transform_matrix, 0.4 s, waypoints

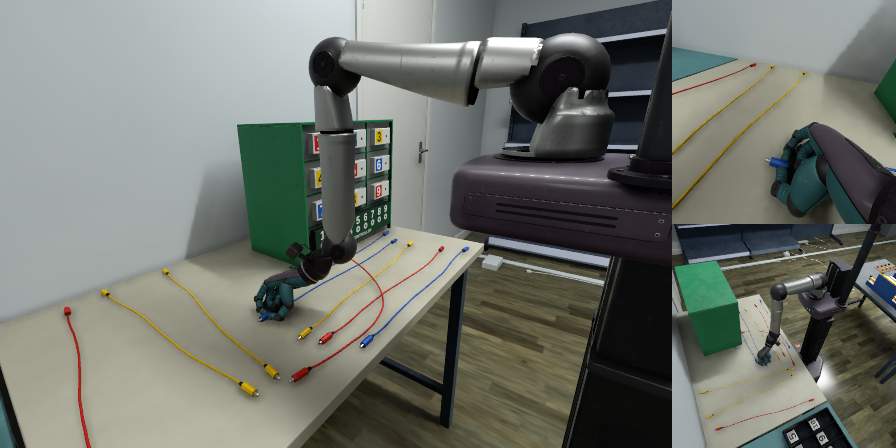R 518 201 -5, 2 52 -85, 100 1 3, 1, tips 20 34 106, 20 56 108, 6 43 66, -9 41 58, -21 40 53. Base. Camera -9 576 418, 61 -73 -31, -77 -63 -3
matrix: -0.026 0.999 0.024 0.518 0.855 0.010 0.519 0.201 0.519 0.034 -0.854 -0.005; gripper: 0.001; thumb: 0.020 0.034 0.106; index: 0.020 0.056 0.108; middle: 0.006 0.043 0.066; ring: -0.009 0.041 0.058; little: -0.021 0.040 0.053
base: 0.000 0.000 0.000

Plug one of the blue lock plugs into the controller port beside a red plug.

matrix: -0.026 0.999 0.023 0.517 0.855 0.010 0.518 0.204 0.518 0.033 -0.855 0.031; gripper: 0.000; thumb: 0.018 0.038 0.104; index: 0.020 0.050 0.105; middle: 0.006 0.044 0.063; ring: -0.010 0.042 0.056; little: -0.021 0.041 0.051
